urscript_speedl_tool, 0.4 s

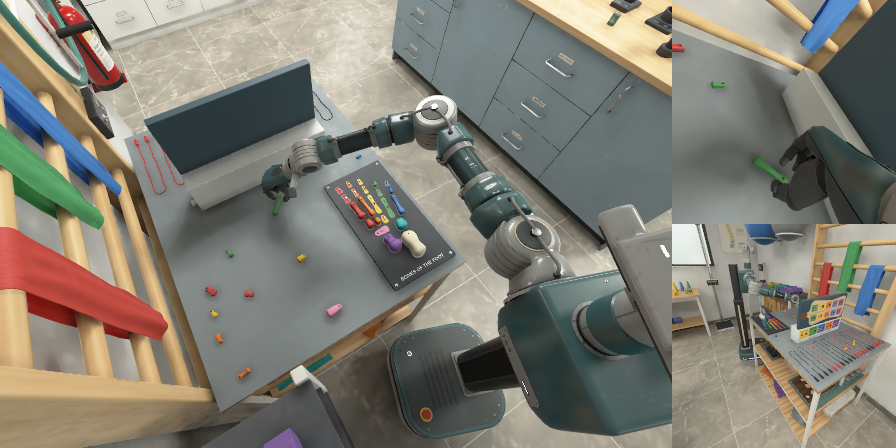R -195 841 560, -1 100 -1, -98 0 20, 11, tips 15 28 124, 15 65 125, 7 43 74, -10 40 66, -21 39 60. Base. Camera 1692, -2 88 48, 100 2 0

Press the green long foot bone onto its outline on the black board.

speedl(in_tool([-0.026, 0.001, 0.021, -0.01, 0.00, 0.12]), a=5)
rq_move(226)
set_thumb([0.000, 0.000, 0.000])
set_index([0.000, 0.000, 0.000])
set_middle([0.000, 0.000, 0.000])
set_ring([0.000, 0.000, 0.000])
set_little([0.000, 0.000, 0.000])
set_base([0.000, 0.000, 0.000])
